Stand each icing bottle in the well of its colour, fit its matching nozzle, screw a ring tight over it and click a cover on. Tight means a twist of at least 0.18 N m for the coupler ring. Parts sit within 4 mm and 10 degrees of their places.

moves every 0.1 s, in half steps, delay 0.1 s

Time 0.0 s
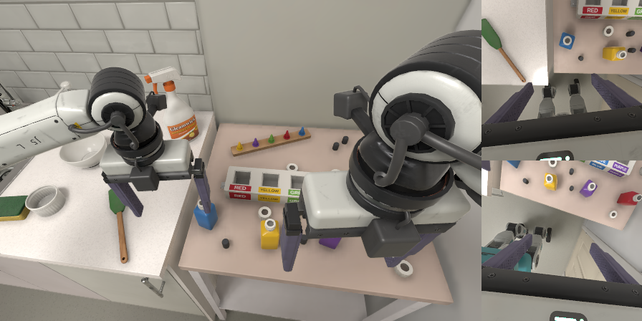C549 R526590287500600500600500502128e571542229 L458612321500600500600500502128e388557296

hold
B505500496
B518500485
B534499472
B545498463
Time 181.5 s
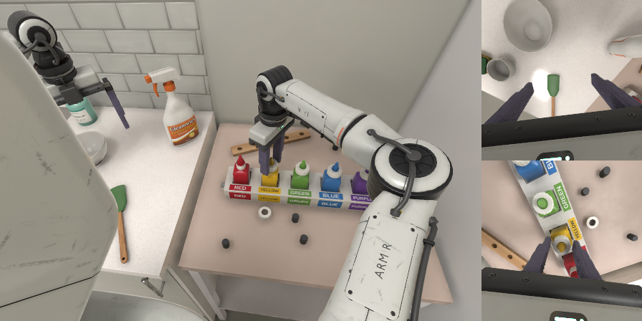C549 R512641372500600500444500417048e549570307 L399612378500600500584500554128e353563322

R500502500500392500500
R500500500500392500500
R500500500500392500500
R500500500500392500500
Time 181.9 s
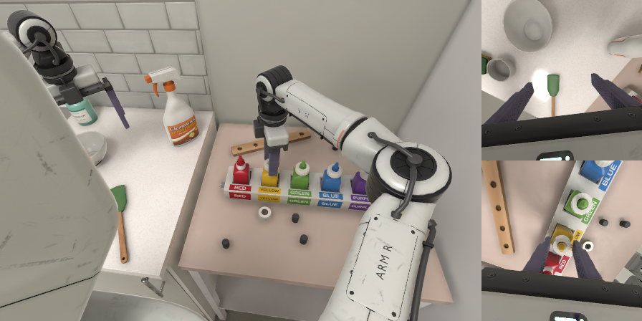C549 R512641372500600500523500403048e549572307 L399611378500600500584500554128e353563322

R500500500498392501500e498500501
R500500500500392500500
R498500501500392500500
R500500500500392500500
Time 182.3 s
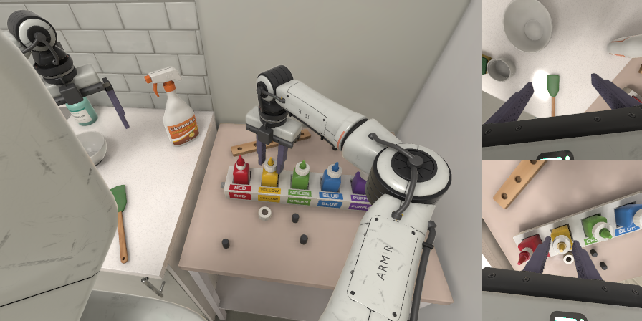C549 R512641372500600500587500451048e550573307 L399611378500600500584500554128e353563322

R501500502500392500500
R500500500500400500500
R499500498500438500500
R500500500500478500500
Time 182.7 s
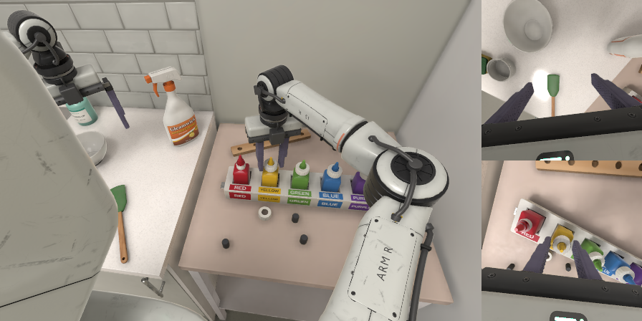C549 R512641372500600500597500524048e550574307 L399611378500600500584500554128e353563322

hold
R500500500500500500475
hold
hold
hold
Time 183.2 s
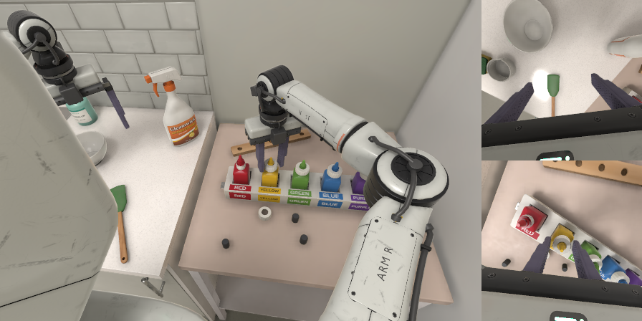C549 R512641372500600500596500528048e550575307 L399611378500600500584500554128e353563322

hold
hold
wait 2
R500500500500546500500
R500500500500592500500e497490502
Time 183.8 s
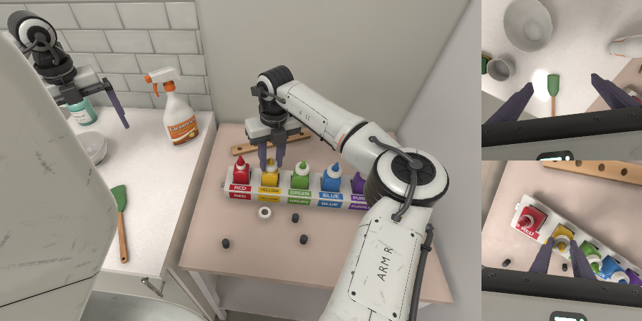C549 R512641372500600500596500528036e550575307 L399611378500600500584500554128e353563322

R500500500500608500500
R500500500499608498500
R500500500500608500500
R500500500500608500500
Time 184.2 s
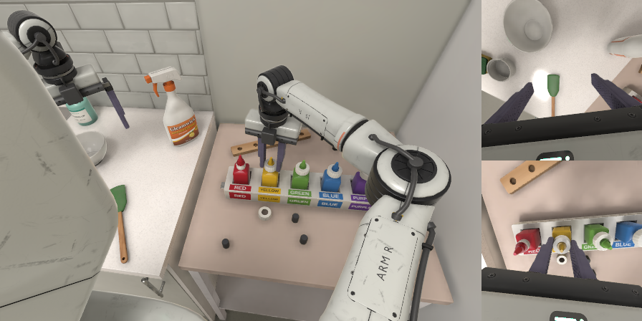C549 R512641372500600500589500454036e550573307 L399611378500600500584500554128e353563322

R500500500500608500500
R498500501500608500500
R498500501500608500500e497488499
R500502500500608500500
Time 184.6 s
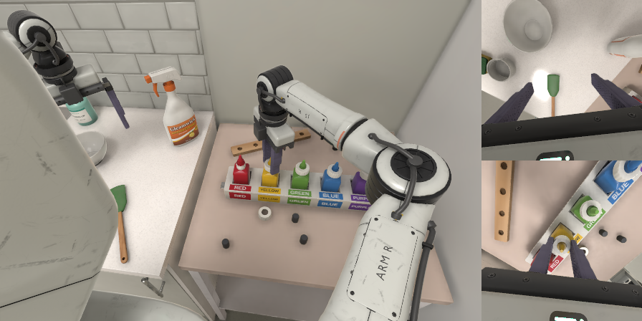C549 R512641372500600500527500404036e549572307 L399611378500600500584500554128e353563322

R500502500500608500500
R500502500500608500500
R498502501500610500500
R498500501500610500500
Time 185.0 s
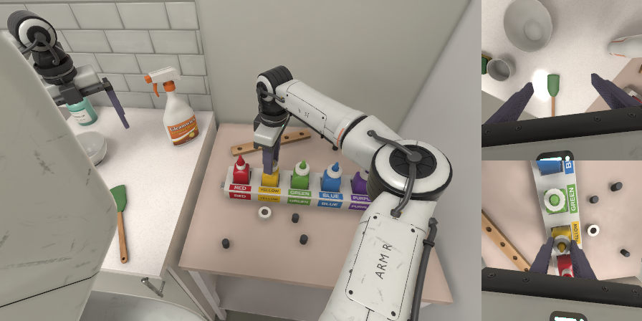C549 R512641372500600500448500415036e549570307 L399611378500600500584500554128e353563322

R498502501500608500500e498488497
R500502500501608502500
R500502500501608502500
R498500501500608500500
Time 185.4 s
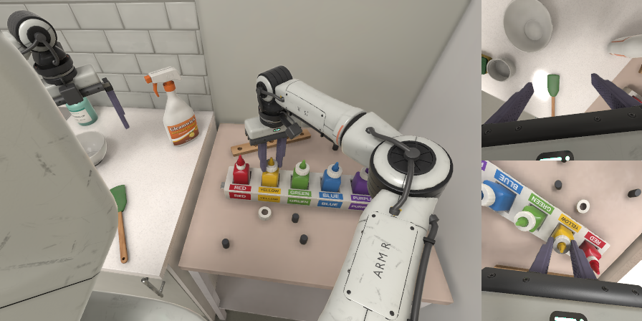C549 R512641372500600500402500482036e549568307 L399612378500600500584500554128e353563322

R498500501500608500500
R498500501500608500500
R498500501501608502500e498484497
R498500501501608502500
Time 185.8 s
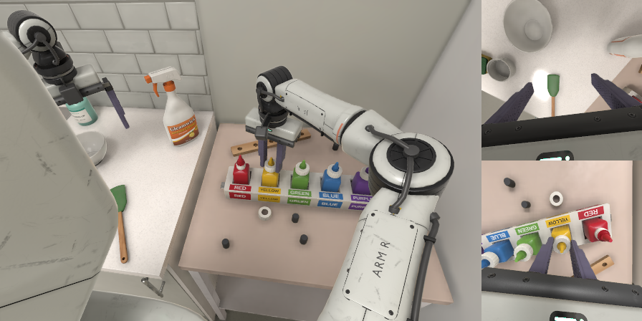C549 R512641372500600500420501560036e548567307 L399611378500600500584500554128e353563322

R498500501500608500500
R498500501500608500500
R498500501501608502500
R498500501503608501500
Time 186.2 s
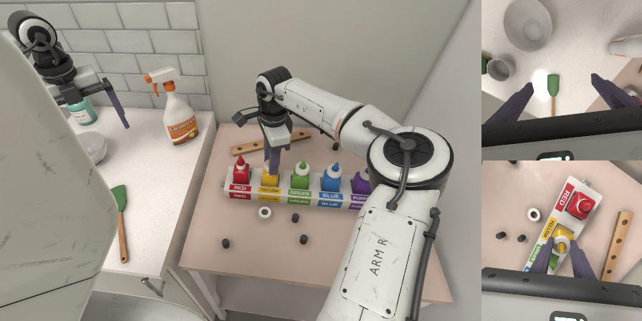C549 R512642372500600499489501599036e547564306 L399611378500600500584500554128e353563322

R498500501500608500500
R498500501500602500511
R500500500500564500500
hold
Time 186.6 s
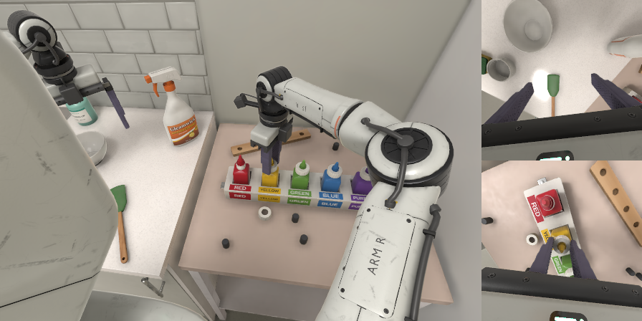C549 R512642372500600500565500576036e546562306 L399611378500600500584500554128e353563322

hold
R500500500500500500500
hold
R500502500500492500500
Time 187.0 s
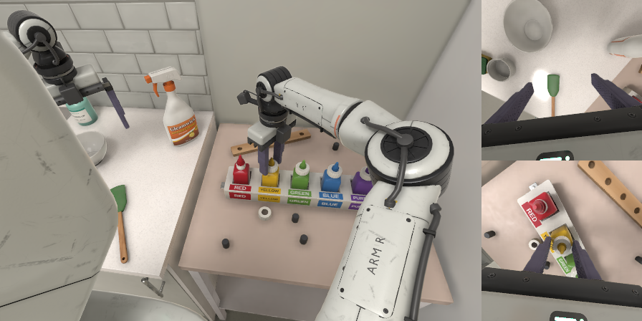C549 R512642372500600500572500570047e546562306 L399611378500600500584500554128e353563322

R500502500500454500500
R500500500500414500500
R500500500500396500500
R500500500500392500500e504508500
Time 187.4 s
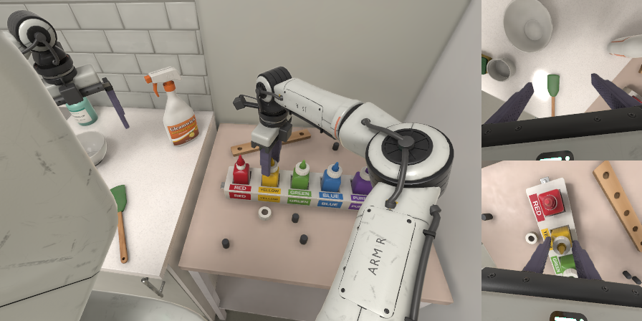C549 R511642372500600500544500590047e546563306 L399611378500600500584500554128e353563322

R502500499500392500500
R502500499500392500500
R500500500500392500500
R498500501500392500500
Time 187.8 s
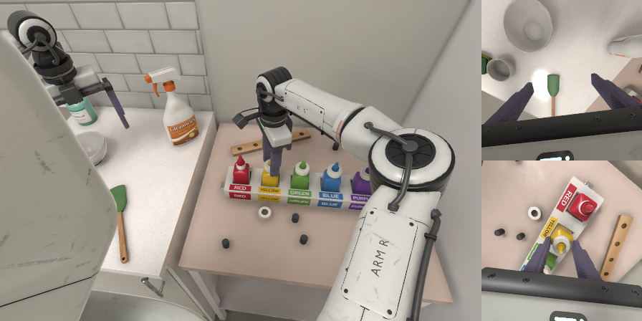C549 R512642372500600500464500593047e548565306 L399611378500600500584500554128e353563322

R500500500500392500500
R500500500500392500500e501506502
R500500500500392500500
R500500500500392500500
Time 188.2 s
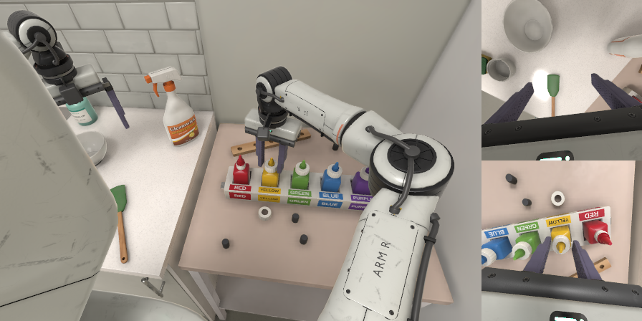C549 R512642372500600500407500537047e548568307 L399612378500600500584500554128e353563322

R500500500498392501500
R500500500498392501500
R500500500501392502500
R502500499501392502500e505500497
